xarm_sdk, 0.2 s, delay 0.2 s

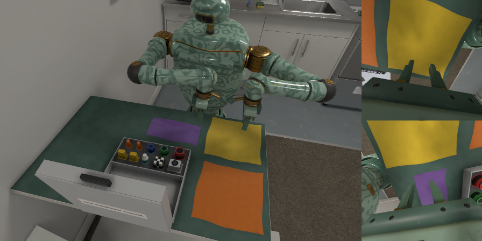R 402 53 101, -1 -1 -100, 99 11 -1, 40. L 387 250 104, 0 0 -100, -99 -10 0, 40. Base. Camera 1160 207 798, -69 -23 -69, -33 95 1
right.set_servo_cartesian([402.3, 53.5, 101.3, -179.5, 0.6, 96.6])
right.set_gripper_position(309)
left.set_servo_cartesian([386.9, 249.8, 104.1, -180.0, -0.3, -84.0])
left.set_gripper_position(309)
base.move(0.0, 0.0, 0.0)

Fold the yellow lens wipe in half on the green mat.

right.set_servo_cartesian([400.4, 116.6, 100.1, -179.7, 0.2, 96.6])
left.set_servo_cartesian([384.1, 314.6, 102.3, -180.0, 0.1, -83.9])
base.move(-0.1, -0.1, 0.0)
